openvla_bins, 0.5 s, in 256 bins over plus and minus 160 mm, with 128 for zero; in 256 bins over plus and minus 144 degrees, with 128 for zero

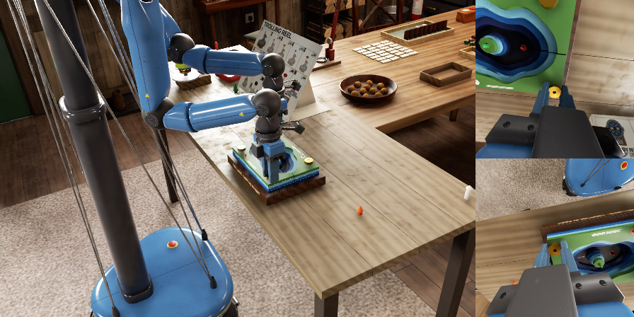R 93 46 1291, 9 84 54, -43 -46 78, 25. L 123 -92 1499, 8 84 54, -36 -48 80, 23. Base. Camera 830, -8 -84 -54

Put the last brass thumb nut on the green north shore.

128 128 128 130 149 141 109 128 128 128 130 150 142 104 128 128 128
